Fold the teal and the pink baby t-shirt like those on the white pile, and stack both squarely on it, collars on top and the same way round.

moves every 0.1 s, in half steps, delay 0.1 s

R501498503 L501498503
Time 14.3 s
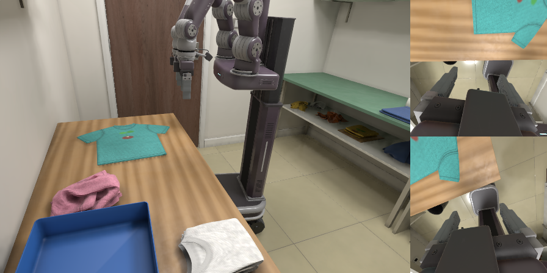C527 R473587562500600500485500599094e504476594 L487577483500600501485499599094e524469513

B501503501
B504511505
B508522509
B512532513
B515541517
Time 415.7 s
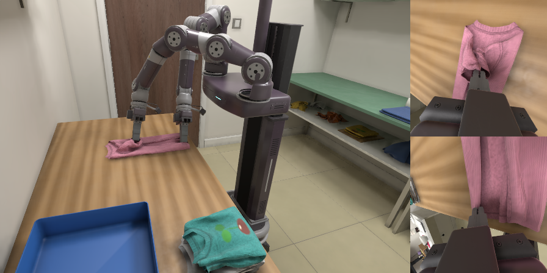C527 R485635490504582443465554576002e494520536 L435632483497588452463544582003e479527499

R498502506500500500507e488500493 L500506511502500501507e500508504
R500498506e485496489 L501502509e504508502
R500498504500500500508e488496493 L500498506502500501508e504506502
R500496504e493496497 L500494506e502500501
R500494504500500500508e493494497 L500492506502500501509e500496500
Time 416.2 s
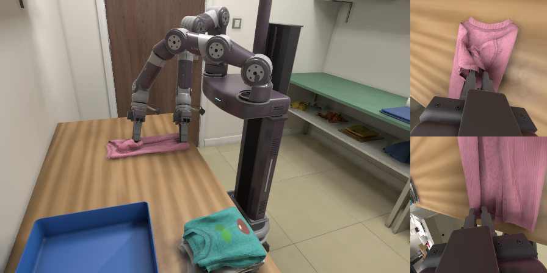C527 R485635492504582443465554576015e491520534 L434633485497588453463543582017e479530500

R500494506e493494497 L500494506e502498501
R499492508499500502503e495492502 L500494506502500501503
R496486509503500503500e498484504 L497488512506502502500e500496500
R497482512506500502503 L496482516509502504503e507482499
R498476516506500500500 L498476516511500505500
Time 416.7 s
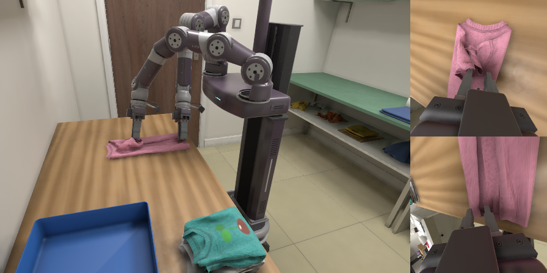C527 R484633494503583444465553577029e490517534 L433631488495590456463540584032e480529501

R495472517506502502500 L497472512511500505500
R493472517506502502500 L498470506514502502500
R489470515506500502503 L501466498517502501500
R486470514506500502500 L503462493519500501500
R484470513506500502500 L503460488520500500503
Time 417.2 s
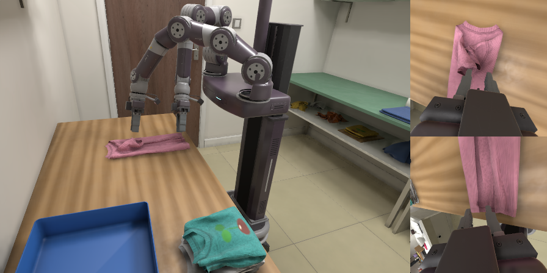C527 R481626498502586448465549580032e491509538 L432624490492594466463529588032e482520498

R480468511506500502500 L504458480520500500500
R481468509 L505458478517500501500
R489480506502500501500 L505474487511502500500
L504490495
hold
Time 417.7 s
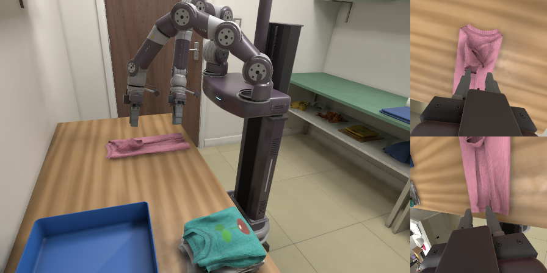C527 R477618501500587451464546581032e490501541 L433615486491598482464514592035e485509489

hold
R482494512505486504504 L510498476503514499500
R461488525510472508506 L519496454508528497504
R454486528511468511500 L520494446510534496500
R452488526511468511500 L520494446510534496503
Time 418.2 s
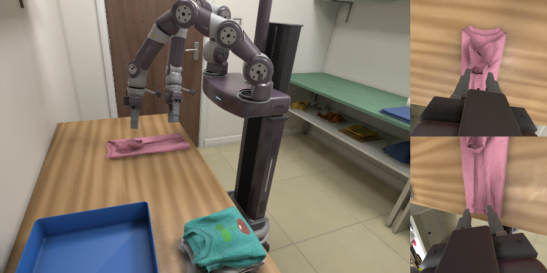C527 R471617505503589455452541577038e486499542 L435614480491599487477510597039e486506485

R455490525511468511500 L521496450508534497500
R456490523510468513505 L520496456508536497500
R456490518512468514500 L516496461508536497500
R458492513512468512500 L516498466509534495505
R460496507511468511500 L514498471509534495500
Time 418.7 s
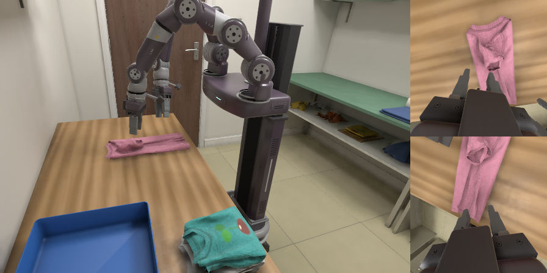C527 R458614510506594465426527562043e477496542 L440614467491600499510502600046e489503473

R462496504511468511504 L510498476508536497500
R463496500511468511500 L507498483508536497500
R466496494511468511500 L506498490508534497503
R466498488508468508500 L504500495506534496500
R467500486507466505503 L501500498503534499500
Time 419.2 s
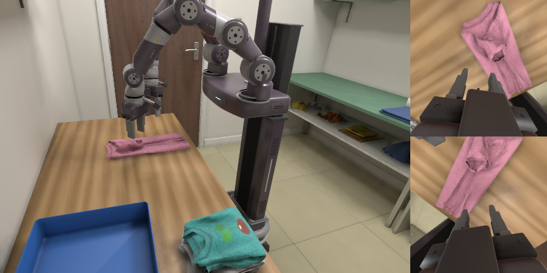C527 R447613510506597476409515538047e471495539 L442613462496599510541493591049e489503466

R467502486505466504500 L499502502500534500500
R468502484506466502500 L499502502501534498503
R468504482506466502500 L497504501501534498500
R469504481506466502503 L495506502502534501500
R471506477506466502500 L494506504502534501500
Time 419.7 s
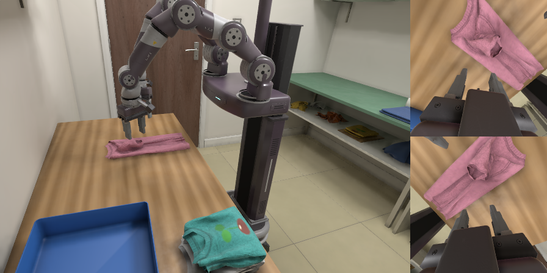C527 R438615505511598484401512507053e466500534 L441615462500599512568491572052e487506465

R470506472503466503500 L493506506500534500503
R471508471503466503500 L490508509501534498500
R471508466505468504500 L489510511501532498500
R472510462506468502500 L488510512500532500500
R477510462504468502503 L489508515502532501500
